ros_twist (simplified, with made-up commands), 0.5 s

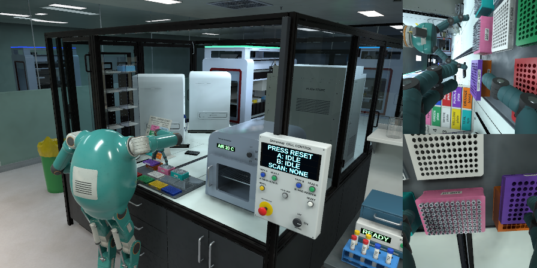R 524 -82 101, 3 0 -100, 34 94 1, 126, tips 0 -80 142, 12 79 144, -12 79 144. L 367 68 123, 75 -64 -19, -19 7 -98, 31, tips 0 24 146, 12 -23 146, -12 -23 146. Base. Camera -1442 -1201 938, 90 35 -26, 37 -93 1

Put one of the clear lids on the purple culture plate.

right_twist: {linear: {x: -0.163, y: -0.180, z: -0.009}, angular: {x: -0.02, y: -0.07, z: 0.01}}
right_gripper: {position: 0.126}
right_thumb: {thumb_x: 0.000, thumb_y: 0.000, thumb_z: 0.000}
right_index: {index_x: 0.000, index_y: 0.000, index_z: 0.000}
right_middle: {middle_x: 0.000, middle_y: 0.000, middle_z: 0.000}
left_twist: {linear: {x: 0.000, y: 0.000, z: 0.000}, angular: {x: 0.00, y: 0.00, z: 0.00}}
left_gripper: {position: 0.031}
left_thumb: {thumb_x: 0.000, thumb_y: 0.000, thumb_z: 0.000}
left_index: {index_x: 0.000, index_y: 0.000, index_z: 0.000}
left_middle: {middle_x: 0.000, middle_y: 0.000, middle_z: 0.000}
cmd_vel: {linear: {x: 0.000, y: 0.000}, angular: {z: 0.000}}
